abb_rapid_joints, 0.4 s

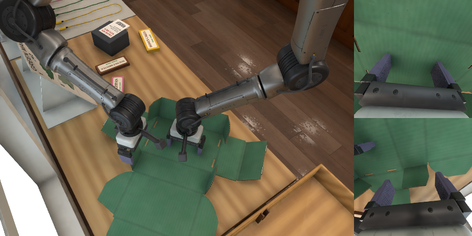R joints 38 18 -113 89 33 -61 -7, 236 -49 82, 0 1 -100, 97 26 0, 94. L joints -20 9 -46 81 -9 -62 67, 106 56 16, 0 0 -100, 28 -96 0, 94. Torso joints 732. Base. Camera 551 313 858, -50 -33 -80, -57 82 2
T_ROB_R: MoveAbsJ [38.2,18.1,-113.0,88.8,32.8,-60.5,-7.3], vmax, fine, tool0;
T_ROB_R: g_MoveTo 93.9;
T_ROB_L: MoveAbsJ [-19.5,8.9,-46.1,81.3,-9.3,-61.8,67.0], vmax, fine, tool0;
T_ROB_L: g_MoveTo 93.5;
Set_torso [731.6];
Set_base [0.0,0.0,0.0];

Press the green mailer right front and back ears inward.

T_ROB_R: MoveAbsJ [36.4,15.2,-114.8,79.7,33.4,-54.9,-9.8], vmax, fine, tool0;
T_ROB_L: MoveAbsJ [-18.7,8.1,-46.0,78.0,-9.3,-59.4,67.1], vmax, fine, tool0;
Set_base [0.1,0.2,0.0];
